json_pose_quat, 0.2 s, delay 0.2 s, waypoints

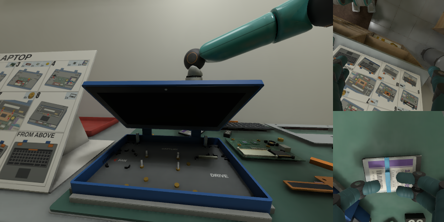R 556 -221 34, 0 -1 -100, 60 -80 1, 22, tips 0 -20 129, 12 19 131, -12 19 131. L 366 343 242, 0 0 -100, 1 100 0, 126, tips 0 75 145, 12 -74 147, -12 -74 147. Base. Camera 188 -24 165, 95 -25 -18, -25 -97 0
{"right": {"position": [0.556, -0.221, 0.034], "rotation": [0.003, 0.949, 0.315, -0.002], "gripper": 0.022, "thumb": [0.000, -0.020, 0.129], "index": [0.012, 0.019, 0.131], "middle": [-0.012, 0.019, 0.131]}, "left": {"position": [0.366, 0.343, 0.242], "rotation": [0.002, 0.003, 1.000, -0.001], "gripper": 0.126, "thumb": [0.000, 0.075, 0.145], "index": [0.012, -0.074, 0.147], "middle": [-0.012, -0.074, 0.147]}, "base": [0.000, 0.000, 0.000]}

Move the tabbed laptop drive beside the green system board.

{"right": {"position": [0.556, -0.221, 0.024], "rotation": [0.004, 0.948, 0.319, -0.002], "index": [0.012, 0.019, 0.130]}, "left": {"position": [0.365, 0.342, 0.242]}}
